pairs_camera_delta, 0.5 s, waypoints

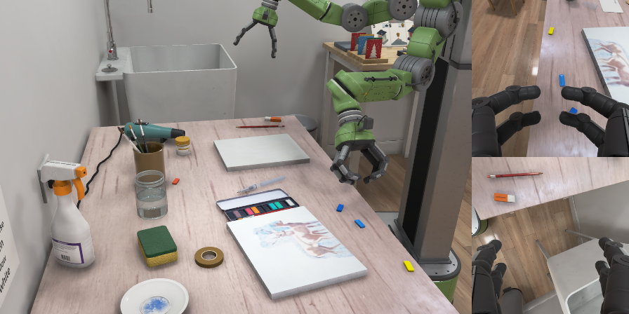R 72 -408 1701, -31 90 31, -95 -31 -4, 126, tips 18 -74 147, 18 74 147, -18 74 147, -18 -74 147. L 305 62 1091, 11 95 -30, -98 5 -20, 24, tips 18 20 131, 18 -20 131, -18 -20 130, -18 20 131. Base. Camera 592, 0 -91 -42

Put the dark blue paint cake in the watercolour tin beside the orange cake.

R: position x=+1 y=+0 z=+0 | L: position x=-47 y=+19 z=-4 rotation rx=+5.3 ry=+25.3 rz=+9.2 grip=+1 thumb thumb_x=+0 thumb_y=+0 thumb_z=+0 index index_x=+0 index_y=-1 index_z=+0 middle middle_x=+0 middle_y=+0 middle_z=+0 ring ring_x=+0 ring_y=+0 ring_z=+0 | base forward=+1 left=+1 turn_left=+0.0
